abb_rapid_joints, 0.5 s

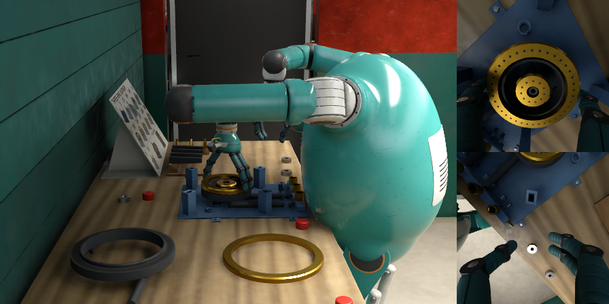R joints 89 55 -65 132 95 -92 100, 308 -104 153, 1 0 -100, 100 -7 1, 49, tips 0 -34 145, 12 32 146, -12 33 146. L joints 86 54 -79 122 -96 82 77, 352 115 64, 0 1 -100, 98 -18 0, 126, tips 0 79 144, 12 -78 145, -12 -78 145. Torso joints 482. Base. Camera -436 1548 628, 46 -84 -28, -88 -48 0
T_ROB_R: MoveAbsJ [88.5,54.9,-64.8,131.7,95.3,-92.3,99.8], vmax, fine, tool0;
T_ROB_R: g_MoveTo 49.5;
T_ROB_R: Set_thumb [0.0,-34.0,145.1];
T_ROB_R: Set_index [11.5,32.4,146.3];
T_ROB_R: Set_middle [-11.5,32.7,146.0];
T_ROB_L: MoveAbsJ [85.8,53.8,-79.4,122.5,-95.6,81.7,76.6], vmax, fine, tool0;
T_ROB_L: g_MoveTo 126.1;
T_ROB_L: Set_thumb [0.0,78.8,143.5];
T_ROB_L: Set_index [11.5,-78.1,144.6];
T_ROB_L: Set_middle [-11.5,-77.9,144.6];
Set_torso [482.0];
Set_base [0.0,0.0,0.0];

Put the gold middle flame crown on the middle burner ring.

T_ROB_R: MoveAbsJ [88.5,54.8,-64.8,131.6,95.3,-92.3,99.7], vmax, fine, tool0;
T_ROB_R: g_MoveTo 50.1;
T_ROB_R: Set_thumb [0.0,-34.3,145.1];
T_ROB_R: Set_index [11.5,33.0,146.2];
T_ROB_R: Set_middle [-11.5,33.0,146.1];
T_ROB_L: MoveAbsJ [85.3,53.5,-79.7,122.1,-96.3,81.4,76.5], vmax, fine, tool0;
T_ROB_L: g_MoveTo 124.8;
T_ROB_L: Set_thumb [0.0,48.3,151.3];
T_ROB_L: Set_index [11.5,-53.0,151.7];
T_ROB_L: Set_middle [-11.5,-54.7,151.6];
Set_base [-0.1,-0.1,0.0];
